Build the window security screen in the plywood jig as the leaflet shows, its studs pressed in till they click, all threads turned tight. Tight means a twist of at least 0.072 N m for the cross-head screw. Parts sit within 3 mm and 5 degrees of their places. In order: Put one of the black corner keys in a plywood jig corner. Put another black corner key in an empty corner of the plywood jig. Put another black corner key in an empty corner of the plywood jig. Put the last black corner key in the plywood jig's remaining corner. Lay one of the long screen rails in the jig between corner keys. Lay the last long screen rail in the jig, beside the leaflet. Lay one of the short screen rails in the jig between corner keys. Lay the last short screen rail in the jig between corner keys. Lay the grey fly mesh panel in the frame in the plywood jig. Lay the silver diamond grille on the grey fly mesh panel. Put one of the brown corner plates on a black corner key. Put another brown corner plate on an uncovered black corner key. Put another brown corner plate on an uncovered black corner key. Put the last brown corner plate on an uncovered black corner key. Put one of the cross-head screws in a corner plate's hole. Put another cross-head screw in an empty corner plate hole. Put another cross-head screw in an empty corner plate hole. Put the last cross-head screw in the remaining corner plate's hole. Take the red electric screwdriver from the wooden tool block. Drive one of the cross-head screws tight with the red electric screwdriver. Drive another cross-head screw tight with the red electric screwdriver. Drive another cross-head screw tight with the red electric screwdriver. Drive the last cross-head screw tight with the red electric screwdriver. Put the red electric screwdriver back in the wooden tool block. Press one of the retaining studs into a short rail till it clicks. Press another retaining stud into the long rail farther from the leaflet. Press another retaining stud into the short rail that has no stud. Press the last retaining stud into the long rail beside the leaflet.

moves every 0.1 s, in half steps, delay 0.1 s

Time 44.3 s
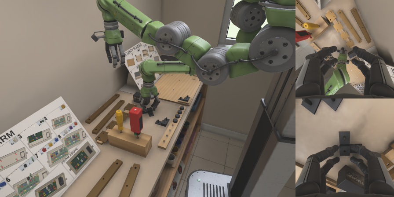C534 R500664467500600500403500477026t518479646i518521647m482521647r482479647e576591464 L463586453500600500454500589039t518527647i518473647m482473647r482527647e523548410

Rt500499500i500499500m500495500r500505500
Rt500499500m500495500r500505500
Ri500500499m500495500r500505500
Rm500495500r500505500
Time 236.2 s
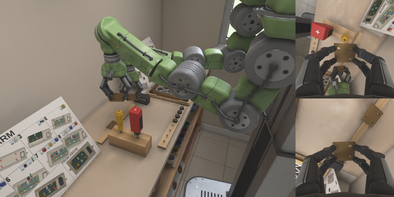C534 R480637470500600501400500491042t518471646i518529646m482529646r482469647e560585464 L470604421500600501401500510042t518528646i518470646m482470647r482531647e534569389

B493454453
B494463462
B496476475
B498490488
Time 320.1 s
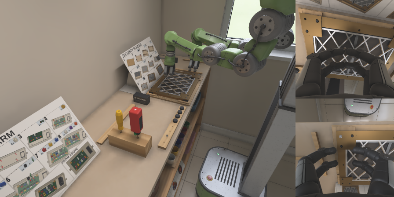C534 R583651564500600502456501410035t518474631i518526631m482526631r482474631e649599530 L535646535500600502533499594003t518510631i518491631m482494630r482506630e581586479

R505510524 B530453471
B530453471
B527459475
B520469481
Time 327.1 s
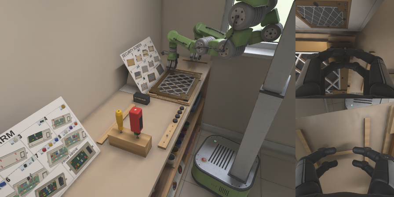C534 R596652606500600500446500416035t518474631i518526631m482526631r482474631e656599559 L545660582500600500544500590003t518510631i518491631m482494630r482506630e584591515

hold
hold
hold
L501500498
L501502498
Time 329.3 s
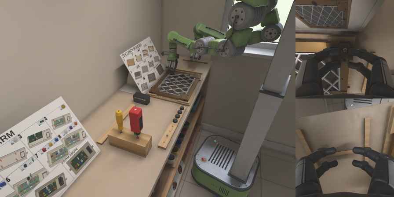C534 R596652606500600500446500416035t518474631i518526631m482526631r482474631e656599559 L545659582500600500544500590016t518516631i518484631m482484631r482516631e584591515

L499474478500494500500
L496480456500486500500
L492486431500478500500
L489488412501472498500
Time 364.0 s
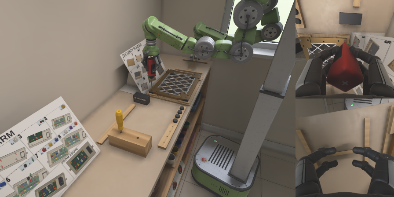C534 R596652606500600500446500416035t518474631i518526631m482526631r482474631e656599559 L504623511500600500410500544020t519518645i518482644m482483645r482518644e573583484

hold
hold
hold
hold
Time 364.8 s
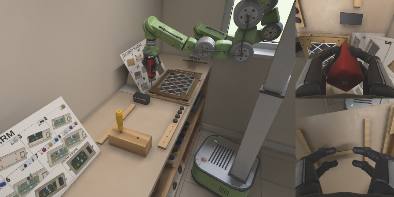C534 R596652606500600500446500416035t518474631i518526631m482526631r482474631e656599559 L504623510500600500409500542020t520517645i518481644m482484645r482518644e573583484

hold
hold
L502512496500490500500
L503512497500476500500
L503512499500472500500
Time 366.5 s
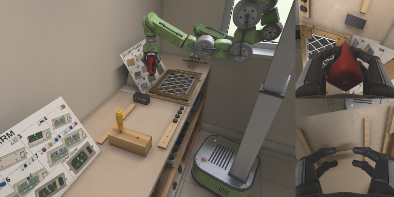C534 R596652606500600500446500416035t518474631i518526631m482526631r482474631e656599559 L505617510500600500402500520020t520518645i518482644m482483645r482518644e573580484

L500494500
hold
Li501532484m501532483r501468484
Li501532484m501532483r501468484
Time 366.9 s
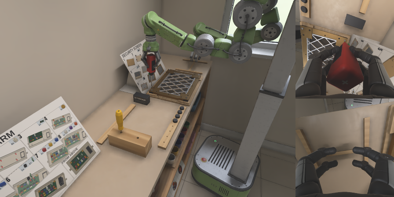C534 R595652606500600500446500416035t518474631i518526631m482526631r482474631e656599559 L504617510500600500402500520020t520518645i518481644m482483645r482518644e572580484

Lt498478489i501532483m501532482r501468483
Li501533483m501532482r501469483
Li501533483m501532482r501469483
L505496502i501533483m501532482r501469483
L512486517500502500500i502532483m502532482r502469483
L521478536500504500500i502532483m502532482r502469483
L533476559500506500500i502532483m502532482r502469483
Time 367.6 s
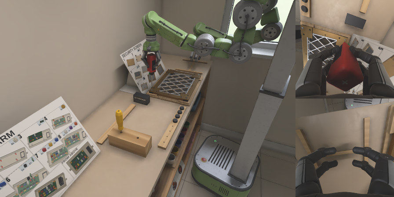C534 R595652606500600500446500416035t518474631i518526631m482526631r482474631e656599559 L506615513500600500402500521020t520518645i518482644m482483645r482518644e573578486

L541480575500508500500i502533483m502532482r502469483
L547484587500508500500i502533483m502532482r502469483
L549486592500508500500i502532483m502532482r502469483
L549488592500510500500i502532483m502532482r502469483
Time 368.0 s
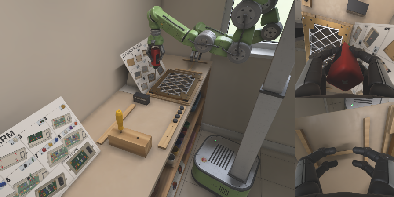C534 R596652606500600500446500416035t518474631i518526631m482526631r482474631e656599559 L514612530500600499404500527020t520518645i518482644m482483645r482518644e575576493

L549490592502510501500i502532483m502532482r502469483
L549492592503508499500i502532483m502532482r502469483
L550494593503508499500i502532483m502532482r502469483
L550496593502510501500i502532483m502532482r502469483
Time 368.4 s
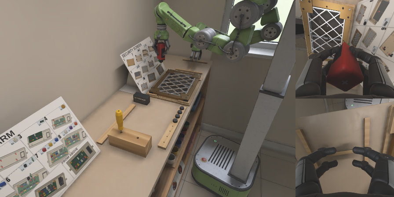C534 R596652606500600500446500416035t518474631i518526631m482526631r482474631e656599559 L524611550500600499406500533020t520518645i518482644m482483645r482518644e577575503

L549496592502510501500i502533483m502532482r502469483
L549498592502510501500i502532483m502532482r502469483
L549502590502510501500i502532483m502532482r502469483
L544506583502508501500i502532483m502532482r502469483
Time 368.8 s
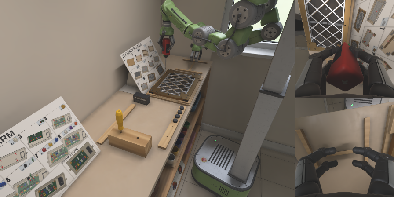C534 R596652606500600500446500416035t518474631i518526631m482526631r482474631e656599559 L534611571500600499408500540020t520518645i518482644m482483645r482518644e578575515

L537508569503506499500i502532483m502532482r502469483
L524514544503504499500t498478489i502532483m502532482r502469483
L513518519i502532483m502532482r502469483
L503512503i502532483m502532482r502469483
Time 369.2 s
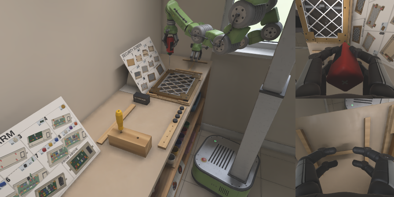C534 R596653606500600500446500416035t518474631i518526631m482526631r482474631e657599558 L541614585500600499410501544020t520518645i518482644m482483645r482518644e578577522

Li502532483m502532482r502469483
Li502532483m502532482r502469483
Li502532483m502532482r502469483
Li502532483m502532482r502469483
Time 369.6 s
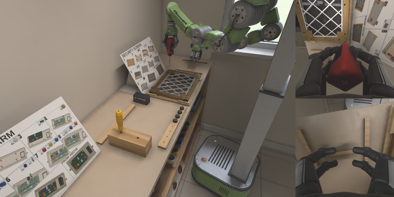C534 R596652606500600500446500416035t518474631i518526631m482526631r482474631e657599559 L541616585500600500410500544020t520518645i518482644m482483645r482518644e578578522

Li502532483m502532482r502469483
Li503532483m503532482r503469483
Li503532483m503532482r503469483
Li503532483m503532482r503469483
Li503532483m503532482r503469483
Li503532483m503532482r503469483
Li503532483m503532482r503469483
Li503532483m503532482r503469483
Li503532483m503532482r503469483
Li503532483m503532482r503469483
Li503532483m503532482r503468483
L502496496i503532483m503532482r503468483
L502496495t497478489i503532483m503532482r503469483
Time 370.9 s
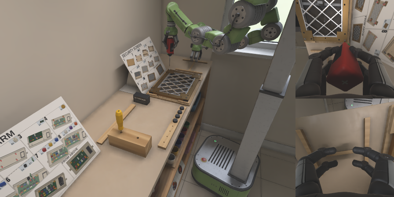C534 R596652606500600500446500416035t518474631i518526631m482526631r482474631e656599559 L541616585500600500410500544020t520518645i518482644m482483645r482517644e578578522

Li503533483m503532482r503469483
Li503532483m503532482r503469483
Li503532483m503532482r503469483
Li503532483m503532482r503469483
L501504498i503532483m503532482r503469483
L502516496i503532483m503532482r503469483
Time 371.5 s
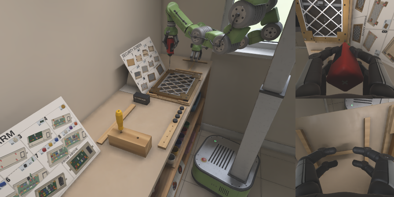C534 R596652606500600500446500416035t518474631i518526631m482526631r482474631e656599559 L541616585500600500410500544021t519518645i518482644m482483645r482518644e578579522

L502520496i503532483m503532482r503469483e501510498
L502516496i503532483m503532482r503469483e502502496
Re497500501 L502510496i503532483m503532482r503469483e502498496
Re497504501 L502506496i503532483m503532482r503469483e501498498
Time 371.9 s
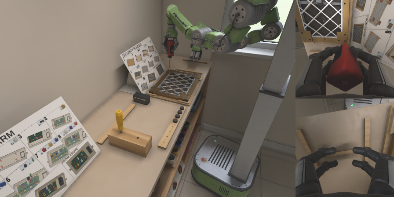C534 R596652606500600500446500416035t518474631i518526631m482526631r482474631e657598558 L541620585500600500410500544021t519518645i518482644m482483645r482518644e579580521

L502504496i503532483m503532482r503469483
L501502498i503532483m503532482r503469483
L501504498i503532483m503532482r503469483
L502506496i503532483m503532482r503469483
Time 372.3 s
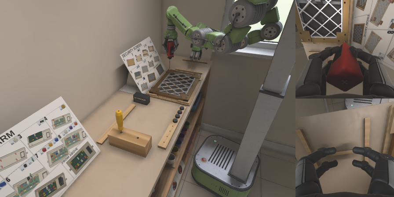C534 R596652606500600500446500416035t518474631i518526631m482526631r482474631e656599559 L541621585500600500410500544021t519518645i518482644m482483645r482518644e579580521

L502510496i503532483m503532482r503469483
L502514496i503532483m503532482r503469483
L502516496i503532484m503532483r503469484
Li503532484m503532483r503469484
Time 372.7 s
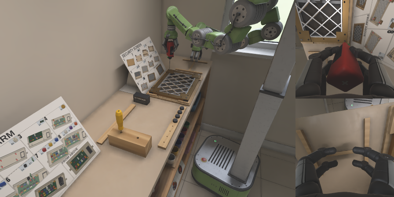C534 R596652606500600500446500416035t518474631i518526631m482526631r482474631e656599559 L541622585500600501410500544020t519518645i518482644m482483645r482518644e579581521

L500518496i503532484m503532483r503469484
Li503532484m503532483r503469484
Li503532484m503532483r503469484
Li503532484m503532483r503469484
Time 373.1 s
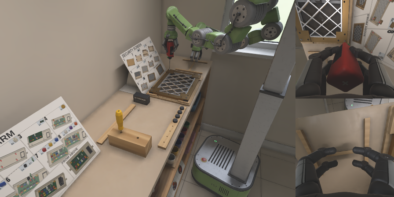C534 R596652606500600500446500416035t518474631i518526631m482526631r482474631e656599559 L541622585500600501410500544020t519518645i518482644m482483645r482518644e579581521

Li503532484m503532482r503469483
Li503532484m503532483r503469484
Li503532484m503532483r503469484
L502516495i503532484m503532482r503469483
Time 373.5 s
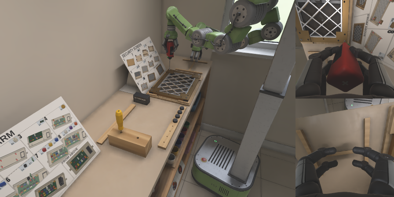C534 R596652606500600500446500416035t518474631i518526631m482526631r482474631e656599559 L541622585500600501410500544020t519518645i518482644m482483645r482518644e579581521

Li503532484m503532482r503469483
Li503532484m503532483r503469484
Li503532484m503532483r503469484
Li503532484m503532483r503469484
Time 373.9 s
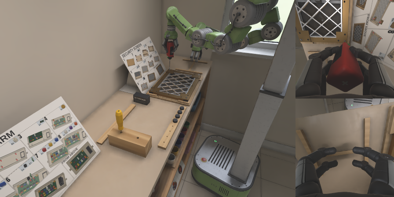C534 R596652606500600500446500416035t518474631i518526631m482526631r482474631e656599559 L541622585500600501410500544020t519518645i518482644m482483645r482518644e579581521

Li503532484m503532483r503469484
L501516494i503532484m503532483r503469484
Li503532484m503532483r503469484
Li503532484m503532482r503469483
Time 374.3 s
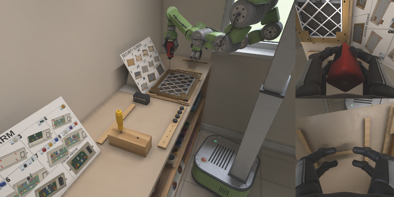C534 R596652606500600500446500416035t518474631i518526631m482526631r482474631e656599559 L541622585500600501410500544020t519518645i518482644m482483645r482518644e579581521

Li503532484m503532483r503469484
Li503532484m503532483r503469484
L502514496i503532484m503532483r503469484
Li503532484m503532483r503469484
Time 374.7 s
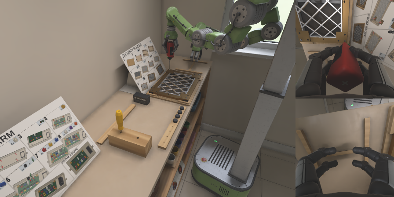C534 R596652606500600500446500416035t518474631i518526631m482526631r482474631e656599559 L541622585500600501410500544020t519518645i518482644m482483645r482518644e579581521

L502514495i503532484m503532482r503468483
Li503532484m503532482r503468483
Li503532484m503532483r503468484
Li503532484m503532483r503469484
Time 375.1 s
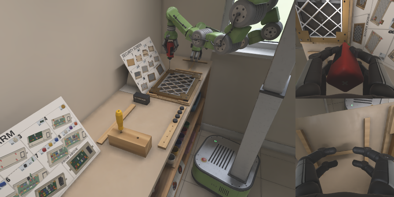C534 R596652606500600500446500416035t518474631i518526631m482526631r482474631e656599559 L541623585500600500410500543020t519518645i518482644m482483645r482517644e579581521

Li503532484m503532483r503469484
Li503532484m503532483r503468484
L502514496i503532484m503532483r503468484
Lt498478490i503532484m503532483r503468484
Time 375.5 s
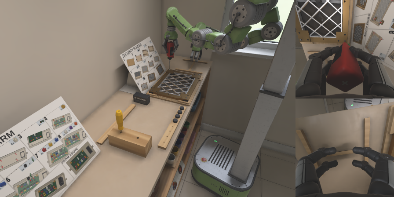C534 R596652606500600500446500416035t518474631i518526631m482526631r482474631e656599559 L541623585500600501410500543021t519518645i518482644m482483645r482518644e579582521

Li503532484m503532483r503468484
Li503532484m503532483r503468484
Li503533484m503531483r503468483
L500514496497506501500i503533484m503531483r503468483
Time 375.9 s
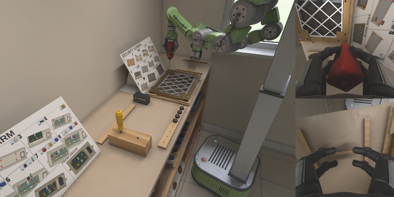C534 R596652606500600500446500416035t518474631i518526631m482526631r482474631e656599559 L541623585500600501409500542020t520517645i518481644m482484645r482518645e579582521

Li503533484m503531483r503468483
Li503533484m503531483r503468483
Li503533484m503531483r503468483
Li503533484m503531483r503468483
Lt497479490i504533484m504531483r504468483
Li504533484m504531483r504468483
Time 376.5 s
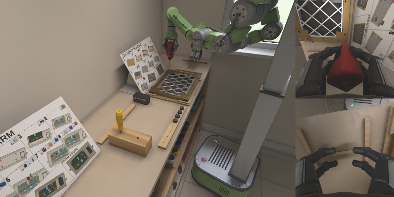C534 R596652606500600500446500416035t518474631i518526631m482526631r482474631e656599559 L541623585500600500409500542020t520517645i518481644m482484645r482518644e579582521

Li504533484m504531483r504468483
L501516494498498499500i504533484m504531483r504468483
L502516495498484499500i504533484m504531483r504468483
L502514496497476501500i504533484m504532483r504468483
L502514496500472500500i504532484m504532483r504468483
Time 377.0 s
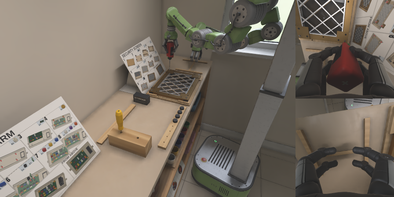C534 R596652606500600500446500416035t518474631i518526631m482526631r482474631e656599559 L541623585500600500405500530020t520518645i518482644m482483645r482518644e579582521

L502514496500478500500i504532484m504532483r504468483
L501514494498490499500i504532484m504532483r504468483
L501510494i504532484m504532483r504468483
L502504496i504532484m504532483r504468483
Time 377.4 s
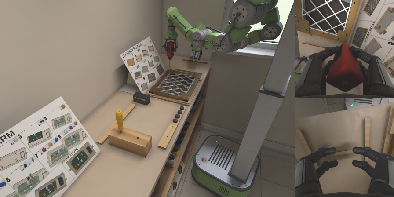C534 R596652606500600500446500416035t518474631i518526631m482526631r482474631e656599559 L541623585500600500402500521020t519518645i518482644m482483645r482518644e579583521

L502496496i504532484m504532483r504468483
L502488496i504532484m504532483r504468483
L502480496i504532484m504532483r504468483
L502472496i504532484m504532483r504468483
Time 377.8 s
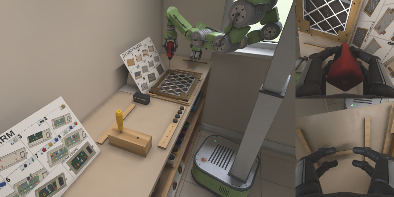C534 R595653606500600500446500416035t518474631i518526631m482526631r482474631e656599559 L541621585500600500402500521020t519518645i518482644m482483645r482518644e579581521

L502474495i504532484m504532483r504468483
L503478497i504532484m504532483r504468483
L501486498i504532484m504532483r504468483
Li504532483m504532482r504468482
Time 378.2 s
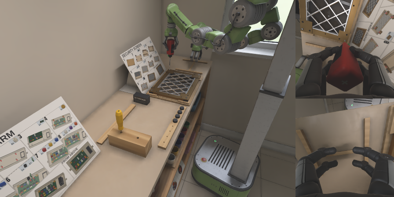C534 R596652606500600500446500416035t518474631i518526631m482526631r482474631e656599559 L541617585500600500402500521020t519518645i518482644m482483645r482518644e579579522

Li504532483m504532482r504468482
L502496496i504532484m504532483r504468483
Li504532484m504532483r504468483
Li504532484m504532483r504468483
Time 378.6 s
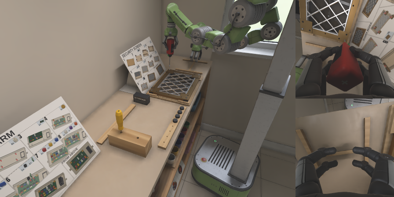C534 R596652606500600500446500416035t518474631i518526631m482526631r482474631e656599559 L541617585500600500402500521020t519518645i518482644m482483645r482518644e579578522

Li504532483m504532482r504468482
Li504532484m504532482r504468483
Li504532484m504532482r504468483
L504490495500504500500i504532484m504532483r504468483
L510480493500510500500i504532484m504532483r504468483
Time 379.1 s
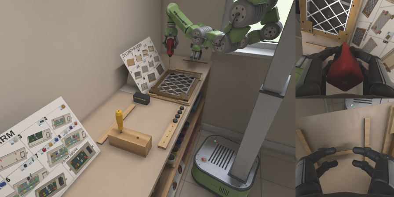C534 R596652606500600500446500416035t518474631i518526631m482526631r482474631e656599559 L541617584500600500402500522020t519518645i518482644m482483645r482518644e579578521

L518474490500518500500i504532484m504532482r504468483
L524476486500526500500i504532484m504532482r504468483
L527480484500532500500i504532484m504532482r504468483
L530484483500534500500i504532483m504532482r504468482
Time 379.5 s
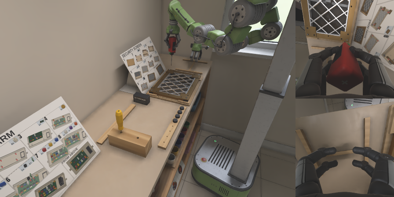C534 R596652606500600500446500416035t518474631i518526631m482526631r482474631e657599559 L546612582500600500408500539020t519518645i518482644m482483645r482518644e582575519

L529486484500532500500i504532484m504532482r504468483
L525488487500530500500i504532484m504532482r504468483
L520490489500524500500i504532484m504532482r504468483
L513492491498516499500i504532484m504532482r504468483
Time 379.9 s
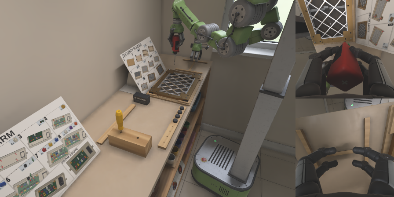C534 R596652606500600500446500416035t518474631i518526631m482526631r482474631e656599559 L551610580500600500419499558020t519518645i518482644m482483645r482518644e585573515

L508494493498510499500i504532484m504532482r504468483
Li504532484m504532482r504468483
Li504532484m504532482r504468483
Li504532484m504532482r504468483
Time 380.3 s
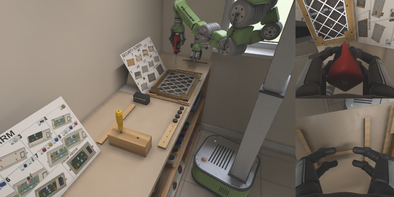C534 R596652606500600500446500416035t518474631i518526631m482526631r482474631e656599559 L552610579500600500421500562020t519518645i518482644m482483645r482518644e586573515

Li504532484m504532482r504468483
Li504532484m504532482r504468483 B497497502
Li504532484m504532482r504468483 B487490509
Li504532484m504532482r504468483 B475480517
Li504532484m504532482r504468483 B465472524
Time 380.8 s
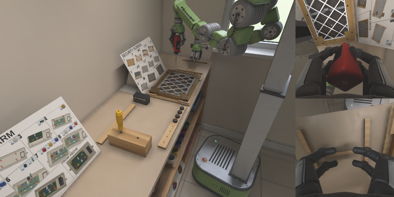C534 R597653605501600500448501415035t518474631i518526631m482526631r482474631e662599558 L553611578501600499420501560020t519518645i518482644m482483645r482518644e592572513

Li504532484m504532482r504468483 B461469526
Li504532484m504532482r504468483 B463470525
Li504532484m504532482r504468483 B470476520
Li504532484m504532482r504468483 B482486512
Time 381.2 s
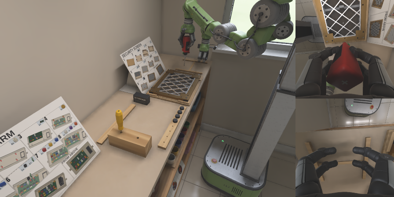C534 R613652600499600500454500411035t518474631i518526631m482526631r482474631e677599559 L572609570499600500416500554020t519518645i518482644m482483645r482518644e611573509

L480506500i504532484m504532482r504468483 B492494506
Li504532484m504532482r504468483 B489492508
Li504532484m504532482r504468483 B477485516
Li505532484m504532482r504468483 B465477523
